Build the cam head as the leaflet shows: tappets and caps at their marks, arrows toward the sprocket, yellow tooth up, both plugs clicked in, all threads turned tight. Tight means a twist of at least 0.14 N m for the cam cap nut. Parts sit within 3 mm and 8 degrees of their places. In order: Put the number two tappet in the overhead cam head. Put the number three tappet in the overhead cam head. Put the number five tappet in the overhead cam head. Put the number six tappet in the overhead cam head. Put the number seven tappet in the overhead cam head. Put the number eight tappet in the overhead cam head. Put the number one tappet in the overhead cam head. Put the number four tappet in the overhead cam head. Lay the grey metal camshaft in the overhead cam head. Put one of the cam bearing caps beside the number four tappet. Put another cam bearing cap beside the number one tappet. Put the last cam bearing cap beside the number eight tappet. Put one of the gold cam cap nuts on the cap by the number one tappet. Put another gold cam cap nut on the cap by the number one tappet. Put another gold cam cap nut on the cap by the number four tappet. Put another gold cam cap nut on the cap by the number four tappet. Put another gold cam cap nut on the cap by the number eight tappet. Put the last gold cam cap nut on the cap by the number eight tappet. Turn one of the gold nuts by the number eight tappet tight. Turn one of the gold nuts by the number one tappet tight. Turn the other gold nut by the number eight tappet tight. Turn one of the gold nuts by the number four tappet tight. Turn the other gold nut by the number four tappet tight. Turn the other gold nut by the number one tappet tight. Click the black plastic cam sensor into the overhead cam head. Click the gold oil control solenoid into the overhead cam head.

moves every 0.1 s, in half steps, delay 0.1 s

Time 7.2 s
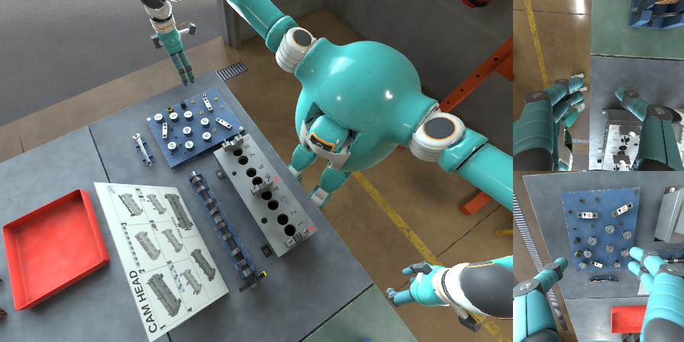C565 R434636404499600500552500415090t500446645i512553647m488553647e472601464 L582649244500600499415500448046t500533646i512469647m488469647e652607262

E484503
E456509
E425516
E406520
E407519
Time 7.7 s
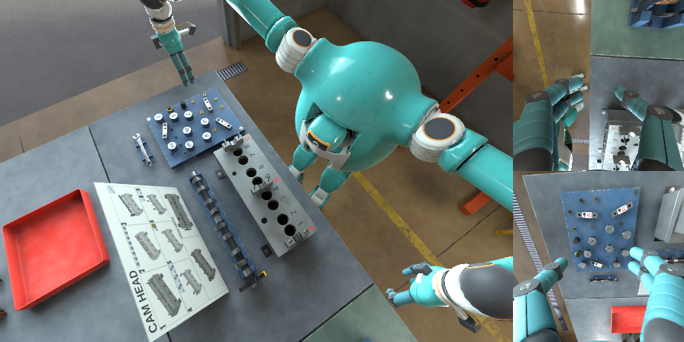C565 R434636404499600500552500415090t500446645i512553647m488553647e472601464 L582649243500600499415500448046t500533646i512469647m488469647e652607262

E430514
hold
hold
hold
hold
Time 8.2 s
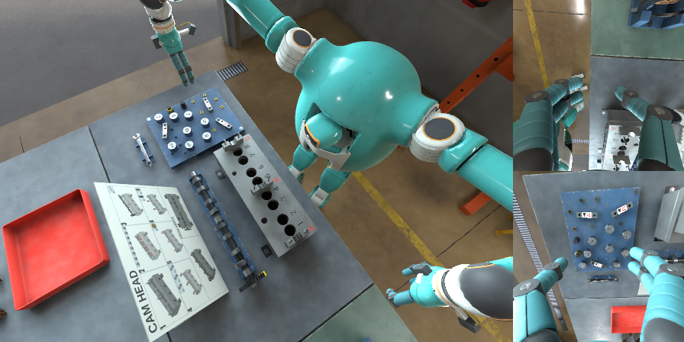C565 R434636404499600500552500415090t500446645i512553647m488553647e472601464 L582649243500600499415500448046t500533646i512469647m488469647e652607262

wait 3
R498494495t500510500i500492500m500492500
R492494488500498500500t500514500i500489500m500489500
R482512472500496500500i500489500m500489500
R471538456500496500500i500489500m500489500
R465560442500494500500t500503500i500488500m500488500
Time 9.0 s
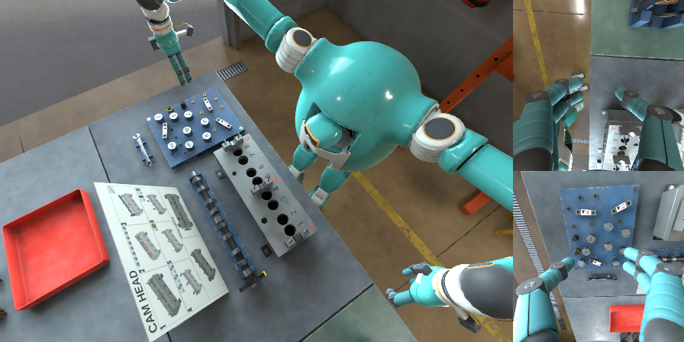C565 R432636401499600500553500415069t500458645i512543647m488543647e469601462 L582649243500600499415500448046t500533646i512469647m488469647e652607262

R461570436500492500500t500503500i500490500m500490500
R461574436500492500500t500510500i500495500m500495500
R462578439499492502500t500505500i500497500m500497500
R464580440497492501500t500505500
R463580442497492501500i500497499m500497499
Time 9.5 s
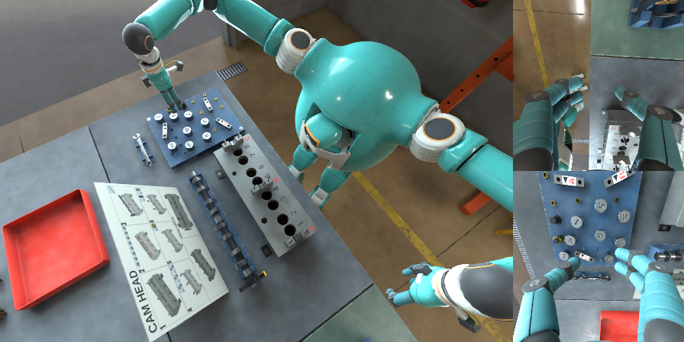C565 R422656384500600500559500419049t500466646i512532647m488532647e459604448 L582649243500600499415500448046t500533646i512469647m488469647e652607262

R465582442499492502500t500507499i500493499m500493499
R466582445499492502500t500502500i500498500m500498500e474522442
R471574456499494502500i500502500m500502500e480520452
R480560467499494502500i500503500m500503500
R490542482i500502500m500502500
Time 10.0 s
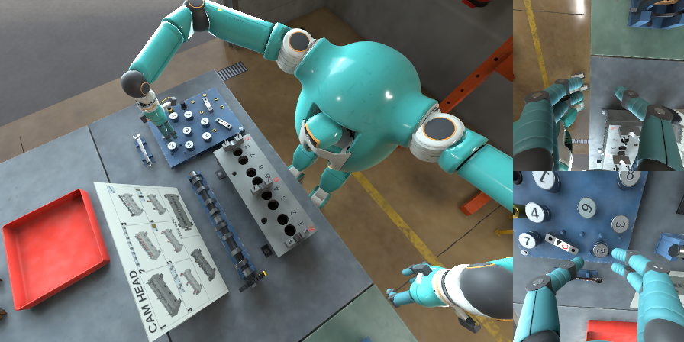C565 R412677368500600499564500424041t500470645i512528646m488528646e451611433 L582649243500600499415500448046t500533646i512469647m488469647e652607262

R494522493
R498510499
hold
hold
R502512501500498500500
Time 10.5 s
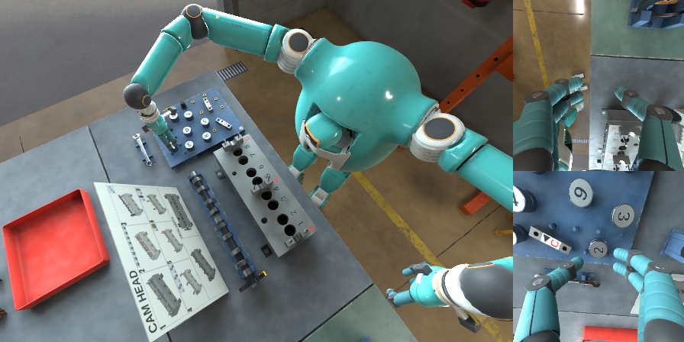C565 R411684366500600499566500425043t500469645i512530646m488530646e450614429 L582649243500600499415500448046t500533646i512469647m488469647e652607262

R503528503
R503536503
R501538503
R502532501
R500522500
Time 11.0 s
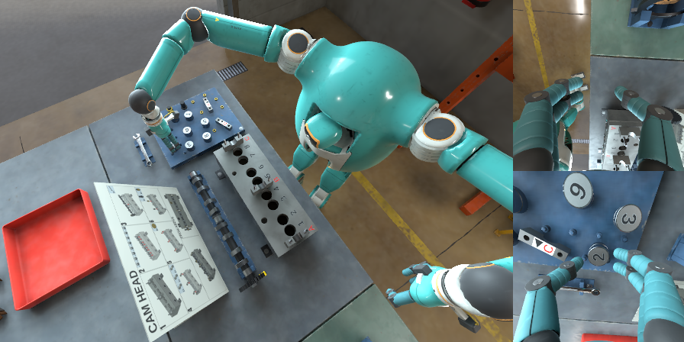C565 R411690366500600499566500425043t500469645i512530646m488530646e449616429 L582649243500600499415500448046t500533646i512469647m488469647e652607262

R500510500
hold
hold
hold
Rt500505500i500495500m500495500
hold
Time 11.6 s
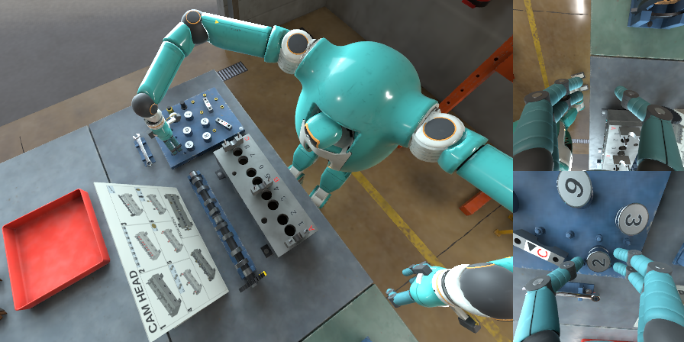C565 R411694367500600499566500425043t500469645i512530646m488530646e449617429 L582649243500600499415500448046t500533646i512469647m488469647e652607262

Rt500505500
Rt500505500i500495500m500495500
Rt500505500
Rt500505500i500496500m500496500
Rt500501500i500499500m500499500
Rt500506498i500496499m500496499
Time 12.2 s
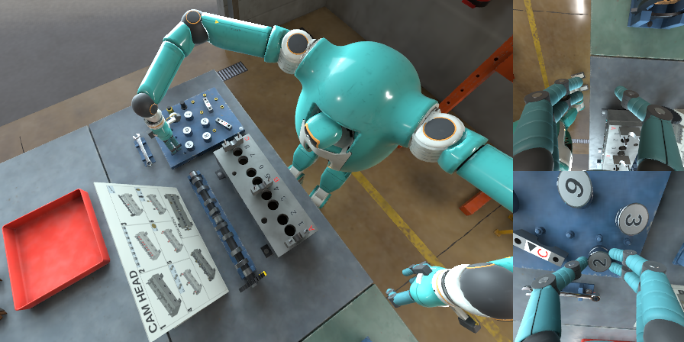C565 R411694367500600499566500425029t500477646i512523647m488523647e449617429 L582649243500600499415500448046t500533646i512469647m488469647e652607262

Rt500511496i500492498m500492498
Rt500514495i500490497m500490497
R500492500
R500476500i500489497m500490497
R507456494500496500500
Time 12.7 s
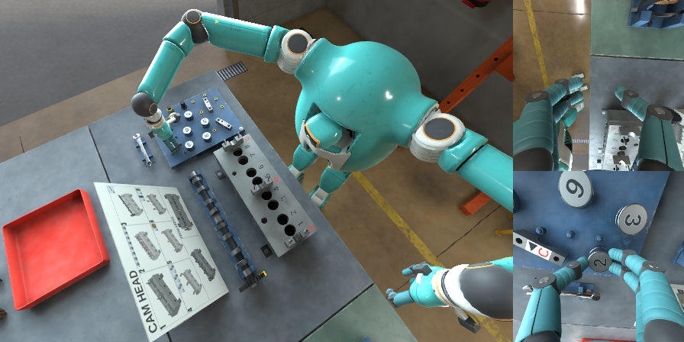C565 R411693367500600499566500425027t500478645i512522647m488522646e449617429 L582649243500600499415500448046t500533646i512469647m488469647e652607262

R517438486500488500500
R533430475500480500500
R551430459500474500500
R565436448500472500500e501476483
R573444445500472500500e500476476
